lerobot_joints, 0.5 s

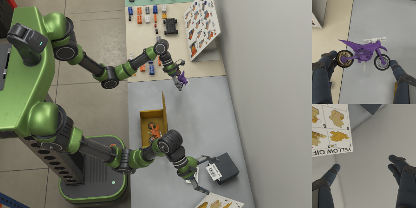R joints 10 35 116 -41 -106 -78, 676 -397 1181, 81 -17 -56, 37 89 26, 114, tips 0 -66 146, 12 65 147, -12 65 147. L joints 12 19 104 45 -103 91, 624 252 932, 37 2 -93, 4 -100 0, 123, tips 0 71 145, 12 -70 147, -12 -70 147. Torso joints 590. Base. Camera 462 -739 2419, 1 49 -87, 100 -7 -3
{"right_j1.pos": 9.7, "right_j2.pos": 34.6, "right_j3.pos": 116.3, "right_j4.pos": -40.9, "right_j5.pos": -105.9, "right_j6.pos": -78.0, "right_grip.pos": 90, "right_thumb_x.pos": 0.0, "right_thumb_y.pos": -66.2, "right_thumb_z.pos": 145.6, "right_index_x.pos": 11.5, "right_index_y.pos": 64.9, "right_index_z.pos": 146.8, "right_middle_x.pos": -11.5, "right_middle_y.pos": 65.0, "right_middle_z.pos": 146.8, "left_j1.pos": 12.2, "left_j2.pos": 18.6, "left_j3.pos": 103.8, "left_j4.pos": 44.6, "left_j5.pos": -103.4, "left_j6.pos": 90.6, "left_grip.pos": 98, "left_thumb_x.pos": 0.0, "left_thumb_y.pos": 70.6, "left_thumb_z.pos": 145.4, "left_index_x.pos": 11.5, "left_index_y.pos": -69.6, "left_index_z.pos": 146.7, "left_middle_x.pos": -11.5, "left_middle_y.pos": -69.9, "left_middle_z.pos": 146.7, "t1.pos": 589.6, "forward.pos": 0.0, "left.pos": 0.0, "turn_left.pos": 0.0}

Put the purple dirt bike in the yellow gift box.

{"right_j1.pos": 9.7, "right_j2.pos": 34.6, "right_j3.pos": 116.5, "right_j4.pos": -41.0, "right_j5.pos": -106.0, "right_j6.pos": -78.1, "right_grip.pos": 91, "right_thumb_x.pos": 0.0, "right_thumb_y.pos": -65.8, "right_thumb_z.pos": 145.5, "right_index_x.pos": 11.5, "right_index_y.pos": 64.6, "right_index_z.pos": 146.7, "right_middle_x.pos": -11.5, "right_middle_y.pos": 64.6, "right_middle_z.pos": 146.7, "left_j1.pos": 19.4, "left_j2.pos": 7.4, "left_j3.pos": 119.6, "left_j4.pos": 53.3, "left_j5.pos": -107.3, "left_j6.pos": 88.2, "left_grip.pos": 86, "left_thumb_x.pos": 0.0, "left_thumb_y.pos": 57.9, "left_thumb_z.pos": 148.7, "left_index_x.pos": 11.5, "left_index_y.pos": -58.7, "left_index_z.pos": 149.4, "left_middle_x.pos": -11.5, "left_middle_y.pos": -59.3, "left_middle_z.pos": 149.4, "t1.pos": 589.6, "forward.pos": 0.1, "left.pos": -0.1, "turn_left.pos": 0.0}
